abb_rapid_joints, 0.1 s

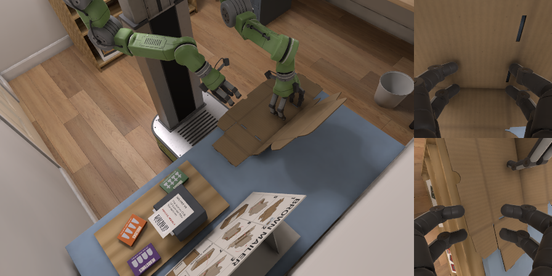R joints -28 -63 59 98 10 -60 52, 395 -51 49, 63 25 -74, 78 -19 60, 44, tips 19 -30 131, 18 30 131, -18 30 131, -18 -30 131. L joints -16 -2 38 69 34 -114 -38, 549 80 21, 23 -1 -97, 0 100 -1, 70, tips 18 43 147, 18 -42 145, -18 -43 147, -18 43 147. Torso joints 732. Base. Camera 903 -532 939, -44 29 -85, 67 74 -9
T_ROB_R: MoveAbsJ [-28.1,-62.9,58.5,97.9,10.5,-60.3,52.3], vmax, fine, tool0;
T_ROB_R: g_MoveTo 43.6;
T_ROB_R: Set_thumb [18.6,-29.7,130.7];
T_ROB_R: Set_index [18.4,29.9,130.7];
T_ROB_R: Set_middle [-18.4,29.9,130.9];
T_ROB_R: Set_ring [-18.4,-30.0,130.8];
T_ROB_L: MoveAbsJ [-15.6,-1.5,38.2,69.0,34.3,-113.6,-37.6], vmax, fine, tool0;
T_ROB_L: g_MoveTo 69.6;
T_ROB_L: Set_thumb [18.4,43.3,146.7];
T_ROB_L: Set_index [18.4,-42.3,145.2];
T_ROB_L: Set_middle [-18.4,-42.9,146.8];
T_ROB_L: Set_ring [-18.4,42.9,146.6];
Set_torso [732.4];
Set_base [0.0,0.0,0.0];

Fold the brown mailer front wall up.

T_ROB_R: MoveAbsJ [-27.8,-61.4,57.1,95.9,10.0,-58.1,51.6], vmax, fine, tool0;
T_ROB_R: g_MoveTo 44.0;
T_ROB_R: Set_index [18.4,30.0,130.6];
T_ROB_R: Set_middle [-18.4,30.2,131.1];
T_ROB_R: Set_ring [-18.4,-29.7,130.8];
T_ROB_L: MoveAbsJ [-15.8,-1.2,36.7,68.3,32.8,-111.6,-38.3], vmax, fine, tool0;
T_ROB_L: g_MoveTo 70.3;
T_ROB_L: Set_thumb [18.4,43.2,146.8];
T_ROB_L: Set_index [18.4,-42.6,146.5];
T_ROB_L: Set_middle [-18.4,-43.2,146.8];
T_ROB_L: Set_ring [-18.4,43.3,146.6];
Set_base [0.2,0.0,0.0];
